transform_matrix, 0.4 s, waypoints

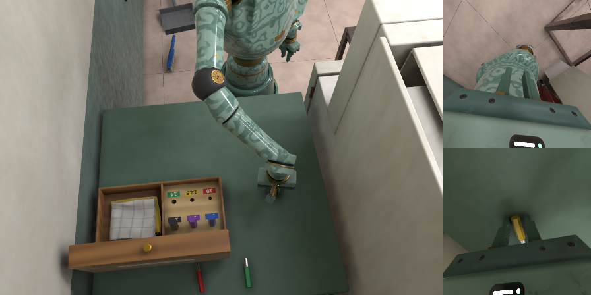R 500 -467 875, -2 3 -100, -80 -60 0, 31. L 39 256 566, -1 0 -100, 99 -16 -1, 24. Base. Camera 751 -957 2086, -35 36 -87, 74 67 -2
right matrix: 0.595 -0.804 -0.021 0.500 -0.803 -0.595 0.025 -0.467 -0.032 0.002 -0.999 0.875; gripper: 0.031
left matrix: 0.159 0.987 -0.005 0.039 0.987 -0.158 0.004 0.256 0.004 -0.006 -1.000 0.566; gripper: 0.024
base: 0.000 0.000 0.000

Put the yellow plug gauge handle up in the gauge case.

right matrix: 0.571 -0.803 -0.169 0.502 -0.772 -0.596 0.224 -0.468 -0.280 0.003 -0.960 0.878
left matrix: 0.159 0.987 -0.003 0.039 0.987 -0.159 0.004 0.256 0.004 -0.003 -1.000 0.566
